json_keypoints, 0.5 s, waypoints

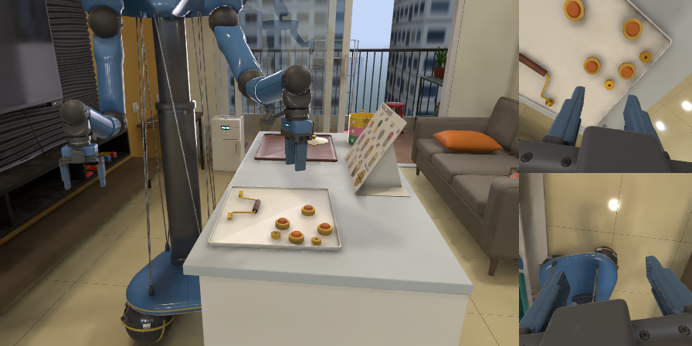R 452 -272 927, 5 0 -100, 0 -100 0, 94. L 688 344 1031, 0 0 -100, 98 19 0, 49. Base. Camera 1659 80 1361, -93 16 -34, 17 99 -1
{"right": {"points": [446.5, -271.4, 1047.3, 452.2, -214.6, 927.3, 452.5, -328.6, 927.5]}, "left": {"points": [687.6, 343.5, 1151.3, 721.8, 350.2, 1031.3, 653.6, 337.1, 1031.2]}, "base": [0.0, 0.0, 0.000]}

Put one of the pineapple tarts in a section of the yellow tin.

{"right": {"points": [445.6, -271.2, 1047.6, 451.5, -214.4, 927.7, 451.7, -328.4, 927.9]}, "left": {"points": [686.6, 343.9, 1151.7, 720.9, 350.5, 1031.8, 652.7, 337.4, 1031.7]}, "base": [39.9, -13.3, 0.000]}
